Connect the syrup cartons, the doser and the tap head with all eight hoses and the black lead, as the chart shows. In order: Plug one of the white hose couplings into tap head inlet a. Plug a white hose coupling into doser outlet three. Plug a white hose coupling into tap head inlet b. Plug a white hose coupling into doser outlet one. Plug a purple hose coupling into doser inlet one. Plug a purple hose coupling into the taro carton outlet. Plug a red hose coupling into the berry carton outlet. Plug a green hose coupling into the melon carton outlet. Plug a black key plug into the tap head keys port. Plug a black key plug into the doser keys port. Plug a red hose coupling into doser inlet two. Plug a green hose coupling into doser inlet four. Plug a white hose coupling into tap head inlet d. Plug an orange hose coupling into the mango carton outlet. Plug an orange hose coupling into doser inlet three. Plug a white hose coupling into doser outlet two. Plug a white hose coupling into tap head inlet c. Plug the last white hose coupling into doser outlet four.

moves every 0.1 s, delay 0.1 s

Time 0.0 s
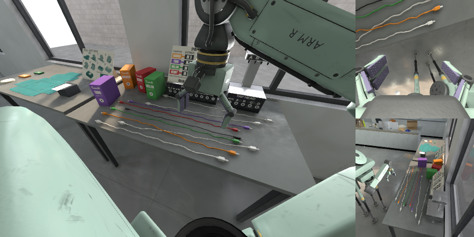C541 R517557316500600500579500438120e582532266 E538541

hold
R500497500
R500490500e500491500
R500482500e500482500
R500477500e500478500
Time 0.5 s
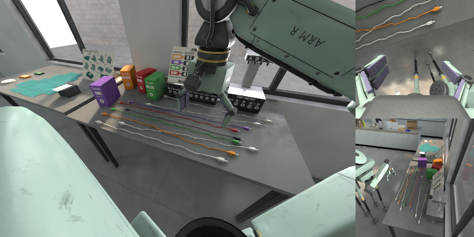C541 R517556316500600500579500438120e582533266 E538541

R500475500e499477500
R500477500e499478500
R500484500e501481500
R500492500e502488500
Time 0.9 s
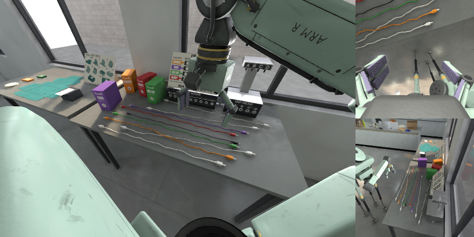C541 R517556316500600500579500438120e582532266 E538541

hold
hold
R500500500
hold
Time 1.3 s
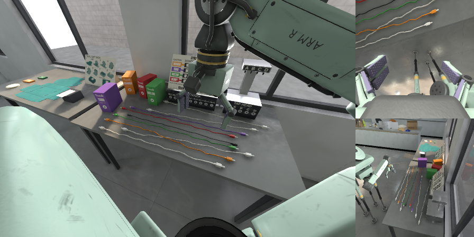C541 R517557316500600500579500438120e582532266 E538541

hold
R499500500
R496502499499501502500
R491504498498502504500
R486507496496503507500
R480508495494504509500
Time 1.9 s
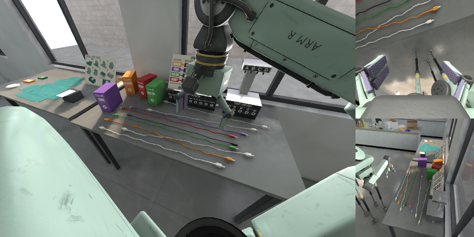C541 R514558316496600498577502437120e583533267 E538541

R475509493492505511500e501504504
R469509491490507514500e501504504
R465508488488509515500e503507506
R460506485484511517500e503509508
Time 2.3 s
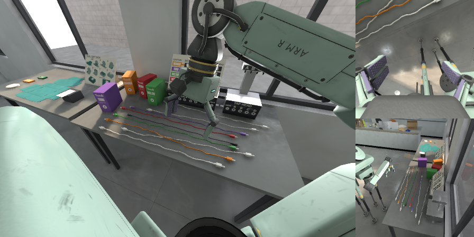C541 R504561313480597488572506431120e583534268 E538541

R457503484480514518500e503511509
R454497483477516519500e503512510
R453492484473517519500e504513510
R453486486468520518500
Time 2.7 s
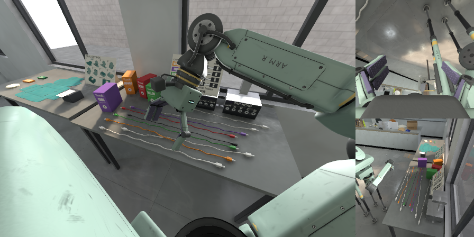C541 R485563306452582469555500416120e583538272 E538541

R453480489463522517500
R456475496458523515500
R458472504452524514500
R463472515448524511500e502517512
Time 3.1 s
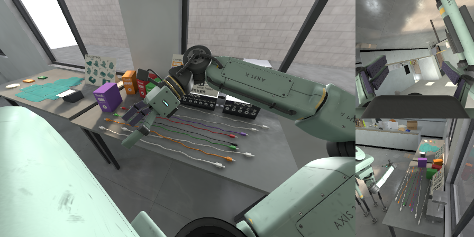C541 R465554301423545454530462413120e584544278 E538541

R467476526442524508500e500517513
R470485537437523505500e501520514
R474497546434522502500
R475506550437521499500
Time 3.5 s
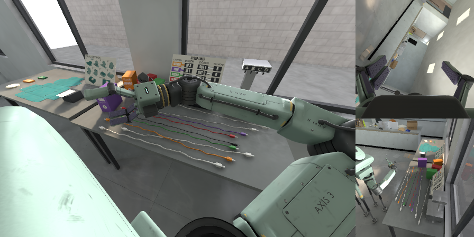C541 R450545312406498467514408464120e584551285 E538541

R472506548445520497500
R470502542456519495500e488499518
R471502537462519493500e485494518
R475505532464518493500
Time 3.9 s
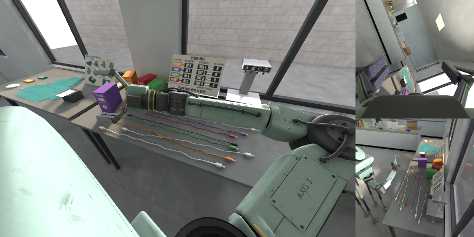C541 R436546334401490506512413547120e578552294 E538541

R478509527464519493500
R482513521465519493500
R487518515465519493500e481491515
R491522509467519492500e481488513
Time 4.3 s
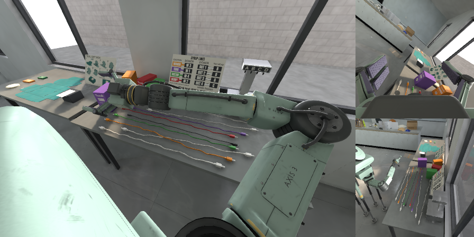C541 R427550344405508530520442579120e572549300 E538541

R495525503468519491500e480490513
R501528500469519491500e481491511
R506531496470520490500e481491511
R510531491472520488500e481492511
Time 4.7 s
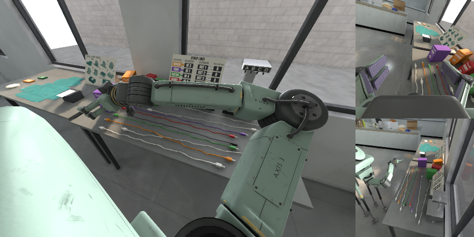C541 R425561346419538544541482590120e564545305 E538541

R514530487474519487500e482492509
R519526488476519487500e484492507
R526520495478521487500e487492505
R532514503480523488500e490493502
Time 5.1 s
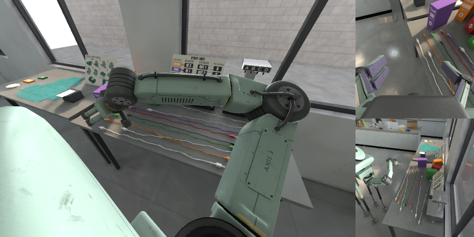C541 R433576341445572543568509573120e556542310 E538541

R536510507481525489500e493493500
R537505507483524490500e494493499
R534502504485521490500e495493499
R531500501487520490500e494493500
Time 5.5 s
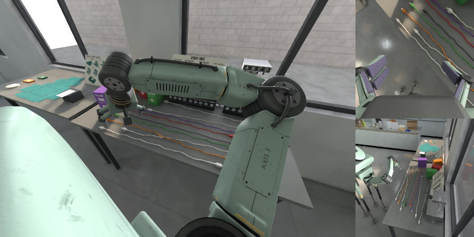C541 R448579343472589535591513540120e554539310 E538541

R527499499489517491500e495494500
R524497497490515492500e496495499
R520496496492512493500e496495499
R516496497494510494500e497496500
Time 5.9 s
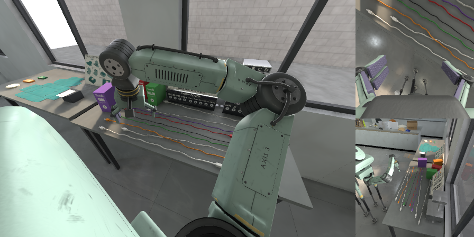C541 R460578342490597524599506515120e552537309 E538541

R513497498495508495500e498497500
R509498498496505497500e498498500
R505499499498503498500e499499500
hold
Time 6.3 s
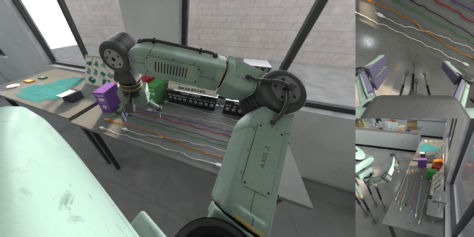C541 R465577341498598518600501505120e552537309 E538541

R500500500
hold
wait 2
B500502500
B501504500
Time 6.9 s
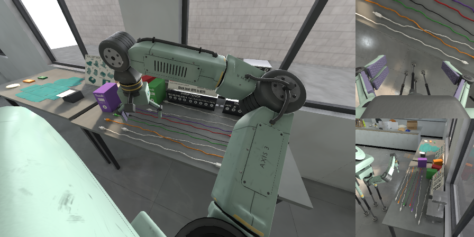C541 R465577341499598518600500504120e551537309 E538541

B501507499
B501510499
B501513498
R500500500 B502516498
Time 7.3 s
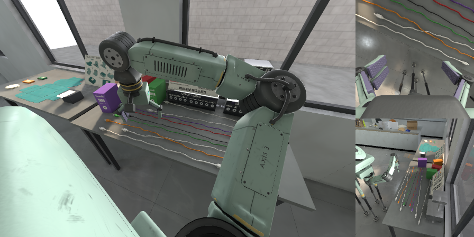C541 R465577341499598518600500504120e551537310 E538541

B502518498
B502520498
B503522498
B503525497
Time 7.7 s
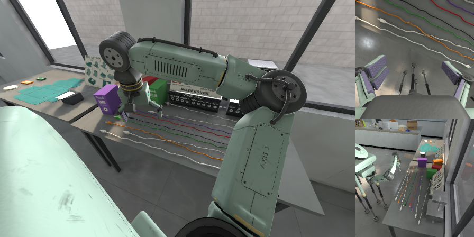C541 R465577341499598518600500504120e551537309 E538541

B503528497
B503530497
B504532497
B504533496
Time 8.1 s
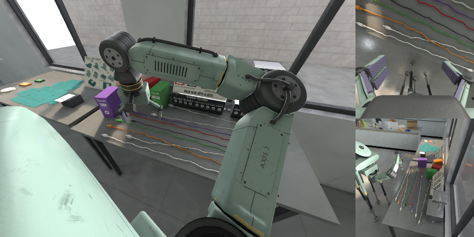C541 R465577341499598518600500504120e552537309 E538541

B504535496
B504537496
B505539496
B505540495
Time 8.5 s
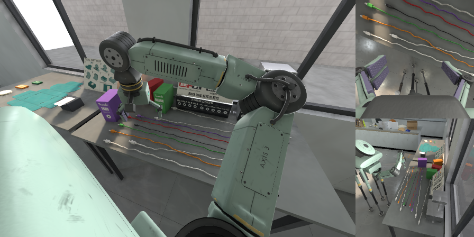C541 R465577341499598518600500504120e551537310 E538541

B505541495
B505542495
B505543496
B505544496
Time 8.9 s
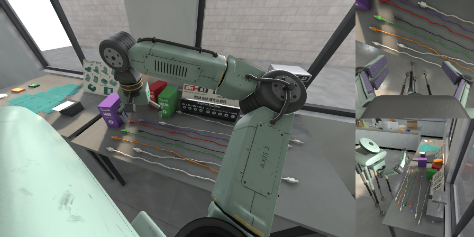C541 R465577341499598518600500504120e550537311 E538541

B505545495
B505544495
B505545495
B506546495
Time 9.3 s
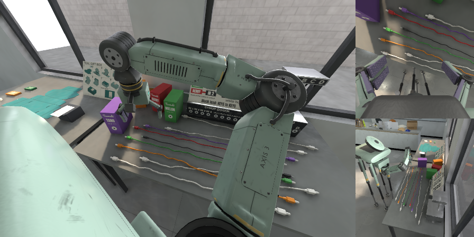C541 R465577341499598518600500504120e552537309 E538541

B506544495
B505544495
B505545495
B505544495
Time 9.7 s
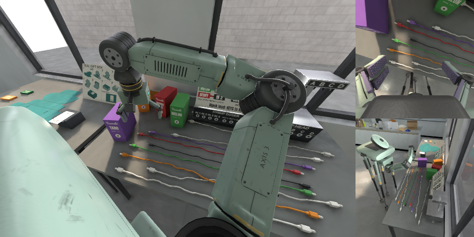C541 R465577341499598518600500504120e551537309 E538541

B505542495
B505541495
B505541496
B504539496
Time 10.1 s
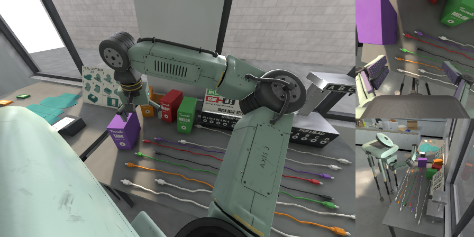C541 R465577341499598518600500504120e550537311 E538541

B504538496
B504536496
B504534496
B504533496
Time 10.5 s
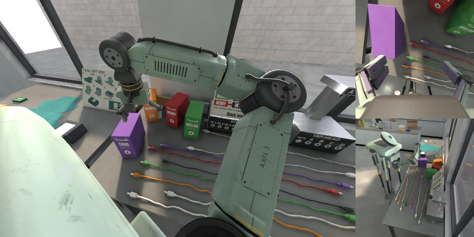C541 R465577341499598518600500504120e552537309 E538541

B504531497
B504529497
B503526497
B502524497
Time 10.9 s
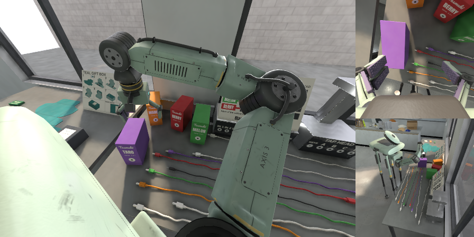C541 R465577341499598518600500504120e552537309 E538541

B502522498
B502520498
B502517498
B502514498
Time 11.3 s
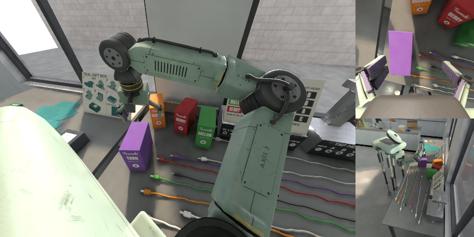C541 R465577341499598518600500504120e552537309 E538541

B502511499
B501509499
B501507499
hold
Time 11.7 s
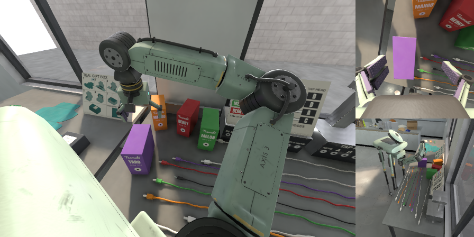C541 R465577341499598518600500504120e551537309 E538541

hold
hold
hold
hold
